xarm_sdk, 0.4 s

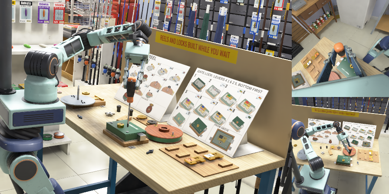R 304 -253 1109, -45 -60 -66, -80 60 0, 32. Base. Camera -475 -1557 1480, 53 81 -27, 85 -52 9
arm.set_servo_cartesian([304.3, -253.4, 1108.7, -179.9, -48.4, -127.0])
arm.set_gripper_position(198)
base.move(0.0, 0.0, 0.0)

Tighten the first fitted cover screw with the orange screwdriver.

arm.set_servo_cartesian([303.8, -255.3, 1098.8, -179.9, -48.3, -125.6])
arm.set_gripper_position(0)
base.move(-0.1, 0.0, 0.0)
